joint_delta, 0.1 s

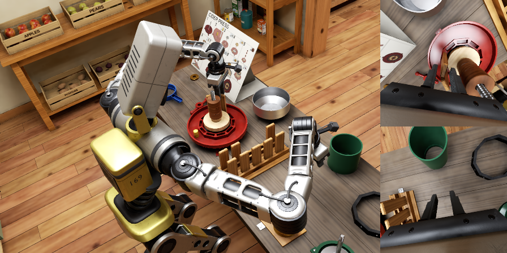R joints 104 76 -101 112 -99 78 47, 450 -361 153, 32 -5 -95, -16 -99 -1, 30. L joints 101 35 -96 96 -81 89 -2, 461 134 158, 0 0 -100, -89 -46 0, 30. Torso joints 349. Base. Camera -253 -817 1139, 36 63 -69, 78 -61 -16

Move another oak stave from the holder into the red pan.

R492421512485528531559500 L531544517535525533512500 B500500500
